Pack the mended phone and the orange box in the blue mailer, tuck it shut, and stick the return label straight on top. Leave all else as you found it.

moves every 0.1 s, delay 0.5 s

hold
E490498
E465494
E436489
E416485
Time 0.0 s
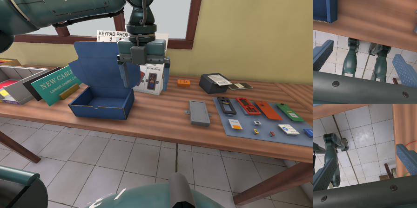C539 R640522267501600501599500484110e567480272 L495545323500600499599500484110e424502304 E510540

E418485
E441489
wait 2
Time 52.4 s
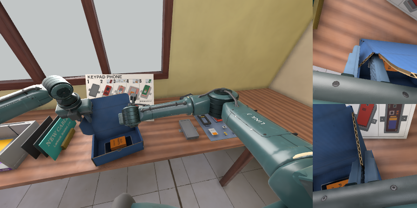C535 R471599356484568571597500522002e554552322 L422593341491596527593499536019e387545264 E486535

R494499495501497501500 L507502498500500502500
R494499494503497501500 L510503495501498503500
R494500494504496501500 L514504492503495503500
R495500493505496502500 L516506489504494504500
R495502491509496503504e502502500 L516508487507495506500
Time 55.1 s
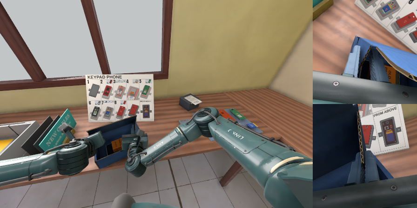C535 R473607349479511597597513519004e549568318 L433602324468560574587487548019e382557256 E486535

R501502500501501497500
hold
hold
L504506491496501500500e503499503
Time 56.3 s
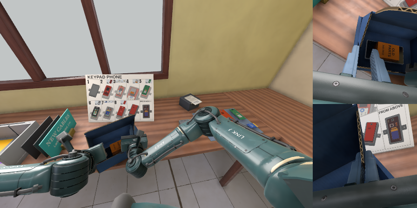C535 R471607347474512596596514524004e550567318 L443604304467573560586498550022e386560260 E486535

L495516510496502497500
L490508511498504499500
L487503511499507499500
L485500513500509500500
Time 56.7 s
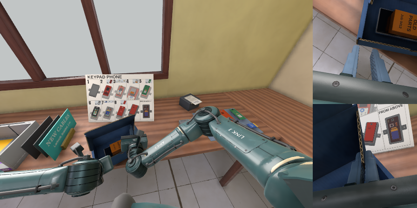C535 R471607347474512596596514524004e550567318 L447620300473587542585500553022e389566260 E486535

L484500513501510500500e488486488
R500503502500502498504 L485501514500510500500e489487489
L486500514500510500500
L489500512500508500500
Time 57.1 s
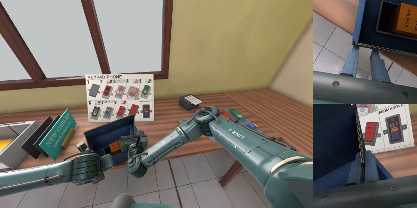C535 R471607347474512596596514525003e550567318 L444624304478589539588500548022e386565257 E486535

R501503500 L493499508501505500500
L496500504501503500500
hold
hold
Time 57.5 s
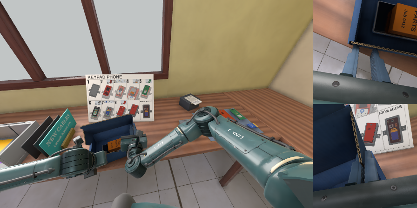C535 R471607348476511596597512523002e549567318 L438624309484589542594500535022e381560252 E486535

hold
R501503499500500501490 L501496497500501500518
R501504498501500501500 L501491493499502501500
R501505499502500501500 L501483488498505501500
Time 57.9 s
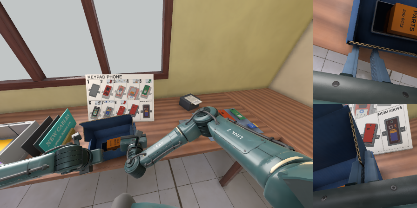C535 R472607348476511596597511523002e549567318 L436624311487589543595500530022e380559250 E486535

R502505499502500501500 L502475486497509502500
L502469488496514502500
R502503500499501501500 L503466492494517503500
L505465495494518503500
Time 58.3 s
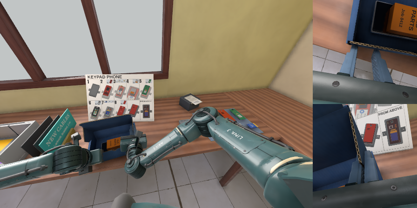C535 R471607347475510596597511523002e548568317 L436622310487589543596500529036e380558249 E486535

R501503500 L506465498494519503500e498478501
L507465500494519503500e501477505
L507466502494518503500
L508467504494518503500
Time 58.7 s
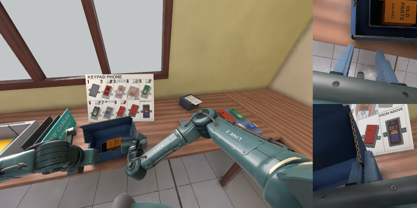C535 R471607347475506597596511524002e548569317 L437610305492591540599504510040e377551246 E486535

L508467506494519503500
L508467510494519503500
L507468513494519503500
L507470516494518503500
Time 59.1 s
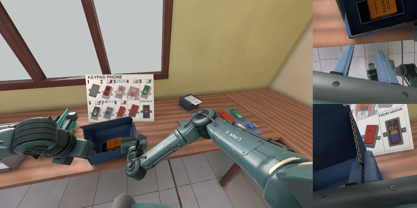C535 R471608347475506597596511524002e548569317 L440595305498594533598508482040e377543247 E486535

L506473519495518503532
L505477523495519503500
L504480527495519503500
L503485529495518503500e520490523
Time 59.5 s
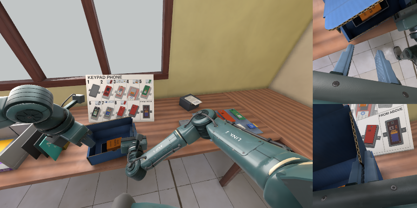C535 R471608347475506597596511524002e548569317 L443581308503597525589509455040e380536253 E486535

L502490531494518504500e522490523
L500498532494519504500
L498504532495519503500
L497512529495518503500
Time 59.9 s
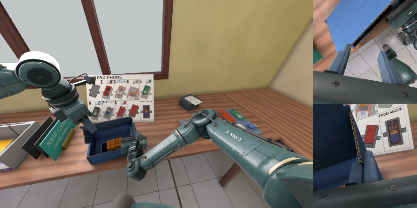C535 R471608347475506597596511524002e548569317 L445571318504599516572508431059e386532263 E486535

L497517523496516503500
L498517516497513502500
L498513509498508501500
L499507503499504501500
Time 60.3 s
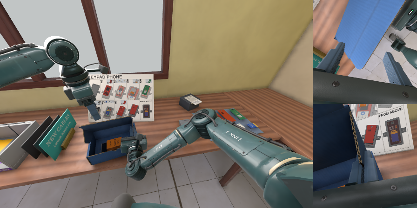C535 R471608347475506597596512524002e548569317 L445568332503600506550503413072e396529273 E486535

hold
L500500500
hold
hold
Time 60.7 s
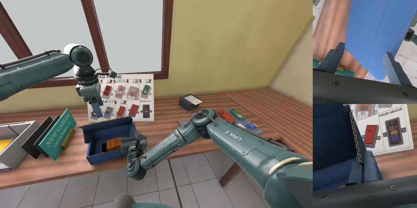C535 R471608347475506597596511524002e548569317 L444575339501600500533499406072e402531278 E486535

L500503499
L501507497
L502512494
L502514491
L503514489
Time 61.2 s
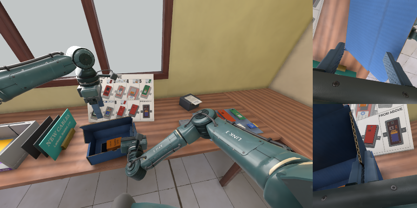C535 R471608347475506597596511524002e548569317 L444575339500600500532500405072e402532278 E486535

L504513488500499500500
L504515489
L504516490e495503496
L503518492
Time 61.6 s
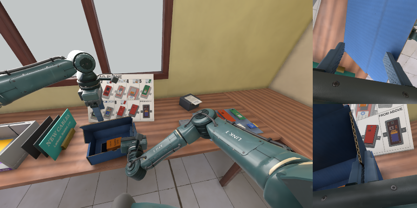C535 R471608347475506597596511524002e548569317 L445579336500600500532500405072e400534277 E486535

L502519494
L501520496
L499520499
L498520502
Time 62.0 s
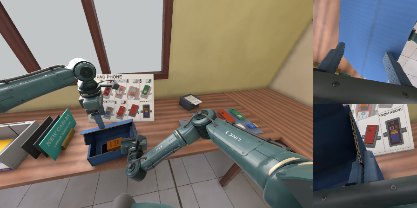C535 R471608347475505597596512524002e548569317 L446584332500600500533500406071e398536275 E486535

L497520505
L498518506
L498516505
L499512503
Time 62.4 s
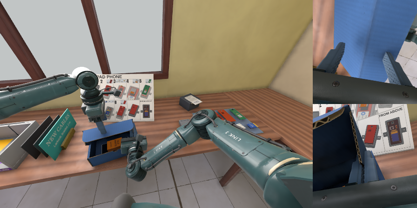C535 R471608347475505597596512524002e548569317 L447591331500600500533500405071e397539275 E486535

L499508503
hold
hold
L500503501501500500482
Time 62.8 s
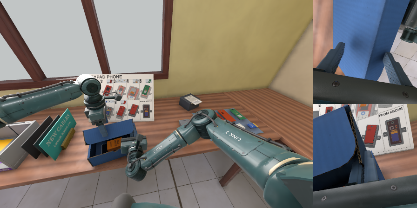C535 R471608347475506597596512524002e548569317 L446597333500600499532499405072e398542276 E486535

hold
hold
L500501502
hold
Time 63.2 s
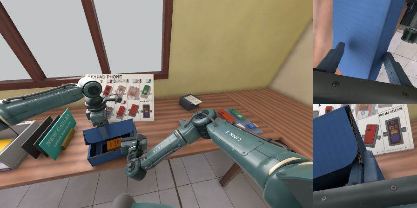C535 R471608347475506597596512524002e548569317 L446599333500600499532499405072e398543276 E486535

hold
R501502501499500500518
hold
hold
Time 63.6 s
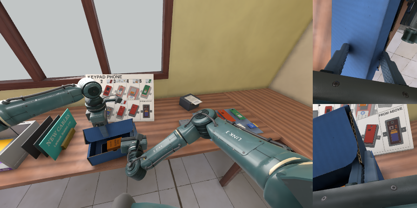C535 R471608347475506597596512524002e548569317 L446599333500600499533499405057e398543276 E486535

hold
R500500500
hold
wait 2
R501500497
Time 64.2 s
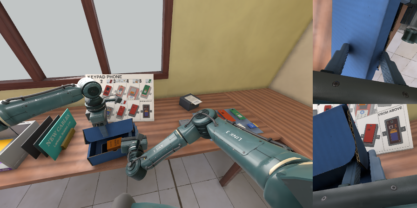C535 R472608347475507597596512524020e548569317 L446599333500600500533500405056e398543276 E486535

R502500491
R506499480500500500506
R512498466
R522498463499500501500e515515495 L501502500502500501500
R535498471498501503500e535521492 L501505499505500502500
R545499486496501507500e556523488 L502509496508501503500
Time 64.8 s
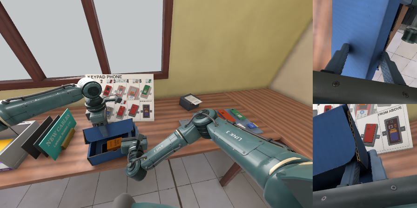C535 R472608345475507597596512524020e548569317 L446599333500600500533500405056e398543276 E486535

R551501502494500512500e571516484 L503513494513501505500
R552501516492500515500 L503517492516501506500
R551501524491500516500 L503520492518501506500
R547501529491500517500 L503520493517501506504
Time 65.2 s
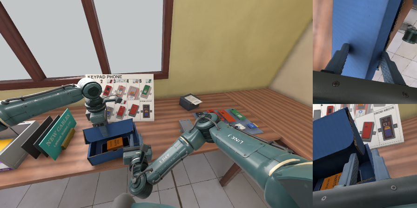C535 R482607332476509597596514523026e556576315 L446599333499600503533503406056e397543275 E486535

R545502532490500517500e555472483 L502520494516500506500
R545502533490500516500e550469481 L502518495512500504500
R544502534490500516500e545471477 L502513495
R543501536490500516500e538474475 L502509496496500498510
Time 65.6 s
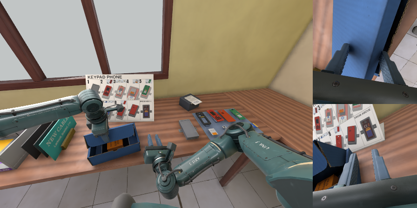C535 R503607337473515595591536520026e586576309 L447605329490596525531527409056e393545271 E486535

R542501537490500517500e532477475 L503505495487499495500
R542501536490500517500 L502502496483499494500
R542501536490500516500e522490475 L503504494481499493500
R537501532491500514500e518500475 L503508493482500493500
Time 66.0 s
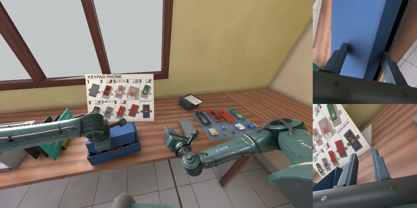C535 R522608351469521593580559513026e608564301 L448611327485589542529545416061e391548269 E486535

R528501524493500511500e512511477 L503509493486500495500
R523501519494500509500e508515480 L503514492488500496500
R522500519495500509500e505516483 L502512495490500497500
R526498523495500510500e502517486 L502510495491501497500
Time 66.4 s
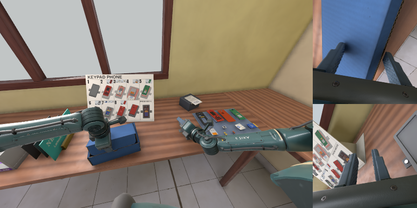C535 R540608367463526589562578503026e620556290 L449612325492597523534524409071e393548270 E486535

R533498528493500513500e500516489 L502511495492501497500
R539498532491500515500e498513495 L502512495494500498500
R541498533491500516500 L501511496
R541497534492501515500 L501510497
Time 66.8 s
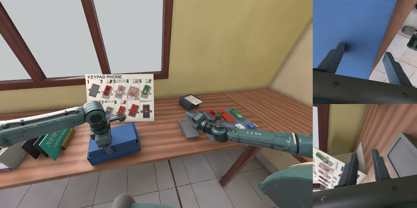C535 R552608377459529586550587495026e624562281 L450614324497600508535508407071e394549272 E486535

R543498534492501514500e491491522 L501510497
R538498530494500510500e489491524
R531497524497500505500e489495520
R518500514e493497512
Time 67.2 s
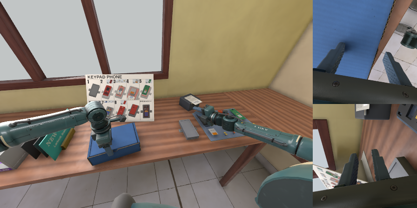C535 R567608390452530583531594484026e623567279 L450617323500600502535502406071e395551272 E486535

R508500506e497498505
R502501502
hold
hold
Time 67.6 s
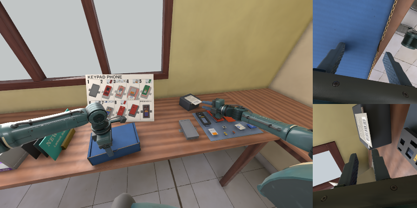C535 R583607403448529580516596475026e619565288 L450618323499600502535502406071e395551272 E486535

hold
hold
R500501501
hold
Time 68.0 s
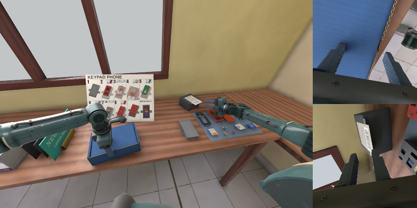C535 R585607404448530580516596475026e618564290 L450618323499600503535503406071e395551272 E486535

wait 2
R496506507 L501500498
R493512515500500500488e485507516 L500491503
R489515521e477510522 L498480517
R488514524e470512525 L496473531499500500460
R488511521e471510522 L495473541499500500460
R490505516e478505517 L494476545500500500460
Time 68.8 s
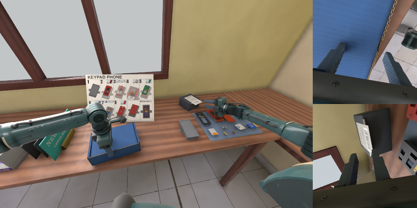C535 R585608405448530580516595475026e617565291 L450618323499600502535502406071e395551273 E486535

R494501511e486501511 L495482538500500500460
R496500506 L497487526500500500460
L498493513500500500460
L499498505501500500467
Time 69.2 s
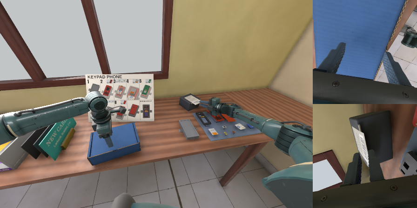C535 R579614414448530580516596475014e605570300 L448608334500600500535500406060e401547277 E486535

hold
R501500500500500500486
hold
hold
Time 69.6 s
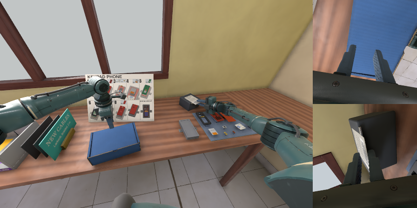C535 R577614417448530580516595475014e601570303 L447602346500600499535499406024e408544283 E486535

R499501500
hold
hold
L500500500
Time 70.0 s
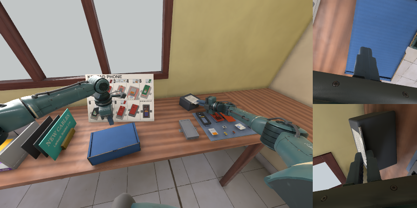C535 R578613418448529580516596475002e601570303 L447602347500600500534500406000e408544283 E486535

hold
R500499500
R500494500
R499482500
R500473500
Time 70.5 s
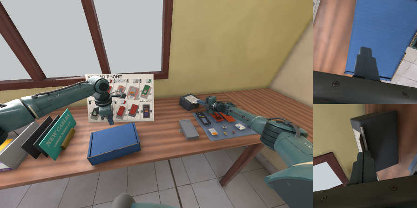C535 R578613418448529580516596476000e601570304 L447602347500600500535500406000e408544283 E486535

R501473499e514479497
R501479500e509480500
R500489500
hold
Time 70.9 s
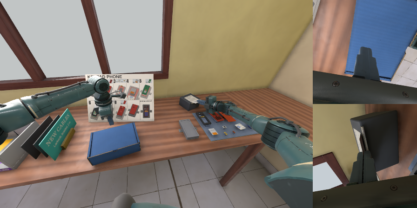C535 R577611418448530580516595475000e604567303 L447602347500600500535500406000e408544282 E486535

R500500500
hold
hold
hold
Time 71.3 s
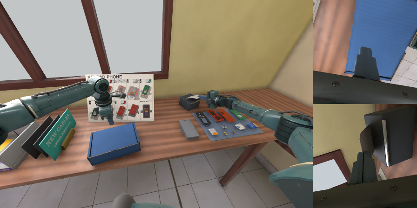C535 R578601418448530580517595475000e608560302 L447602347500600500535500406000e408544283 E486535

hold
hold
hold
R492498494
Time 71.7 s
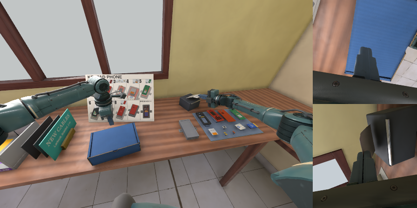C535 R578601418448530580516595475000e608560302 L447603347500600500535500406000e408544283 E486535

R483497488e512492492
R472495480501501500500e517489487
R463494475e517491485
R456494471501501501500e514500485
R454495469501501501500
R454495469501501501500
